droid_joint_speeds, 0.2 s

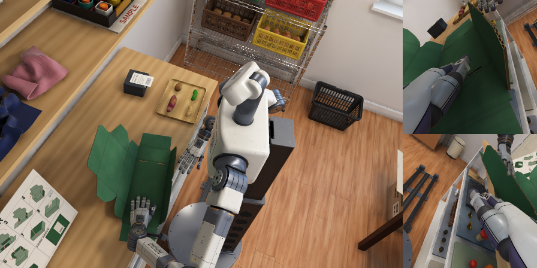R joints -55 28 -5 133 56 -46 -66, 161 -135 832, 8 17 -98, 41 89 18, 29, tips 55 104 74, 27 144 97, 4 153 102, -18 145 97, -40 123 85. L joints 25 65 -66 104 117 -37 -87, 354 198 828, 2 -25 -97, -8 96 -25, 19, tips 56 -104 74, 26 -132 108, 9 -142 113, -17 -143 100, -40 -123 85. Torso joints 796. Base. Camera 275 860 2366, -7 -61 -79, -98 -9 15

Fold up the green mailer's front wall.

[0.28, -0.32, -0.22, 0.01, -0.51, -0.27, 0.30, 0.70, 0.000, 0.000, 0.000, 0.000, 0.000, 0.000, 0.000, 0.000, 0.000, 0.000, 0.000, 0.000, 0.000, 0.000, 0.000, 0.05, -0.04, 0.02, -0.06, 0.00, -0.06, 0.01, 0.79, 0.000, 0.000, 0.000, 0.002, -0.033, -0.033, -0.001, -0.025, -0.013, 0.000, 0.000, 0.000, 0.000, 0.000, 0.000, -0.002, 0.000, 0.000, 0.00]
